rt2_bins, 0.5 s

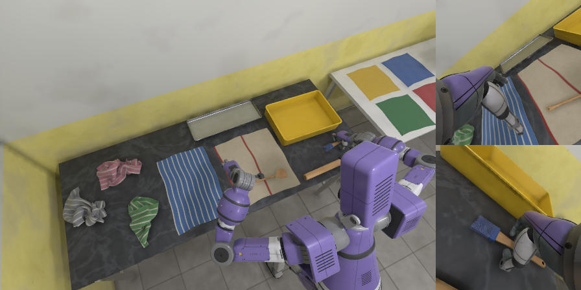R 489 -445 3, -1 0 -100, 100 7 -1, 21, tips 16 22 107, 17 72 108, 6 43 74, -10 40 66. L 461 301 259, 0 0 -100, -100 0 0, 96, tips 15 12 123, 21 -106 124, 4 -106 125, -12 -107 122. Base. Camera 98 532 1308, 45 -19 -87, -38 -92 0

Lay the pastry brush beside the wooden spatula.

0 128 128 125 128 128 128 198 128 128 128 128 128 128 128 128 128 128 128 128 128 128 128 128 128 128 0 128 128 128 128 128 128 128 128 128 128 128 128 128 128 128
